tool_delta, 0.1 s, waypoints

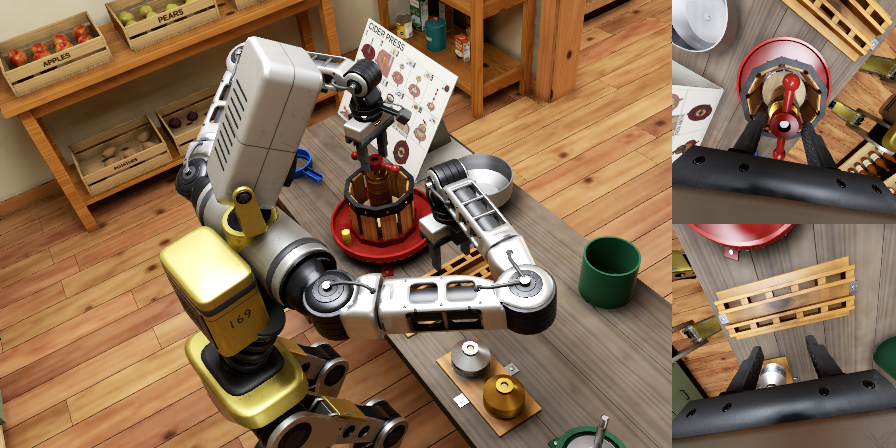R 82 986 888, 0 100 0, 88 0 48, 60. L -55 901 1125, 0 100 0, -66 0 -75, 51. Base. Camera 1139, -11 69 71, 99 16 0

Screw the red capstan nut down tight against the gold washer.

R499500500500499499500 L516478480500500499449 B500500500
